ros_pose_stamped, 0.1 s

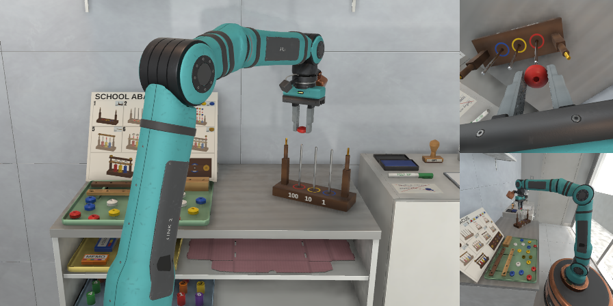R 755 -215 213, 0 0 -100, 26 97 0, 29. Camera -658 -412 599, 91 27 -31, 28 -96 0
pose: {position: {x: 0.7553, y: -0.2152, z: 0.2130}, orientation: {x: 0.131, y: 0.991, z: 0.000, w: 0.002}}
gripper: {position: 0.0287}

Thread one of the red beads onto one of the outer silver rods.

pose: {position: {x: 0.7555, y: -0.2166, z: 0.1884}, orientation: {x: 0.131, y: 0.991, z: 0.000, w: 0.001}}
gripper: {position: 0.0000}
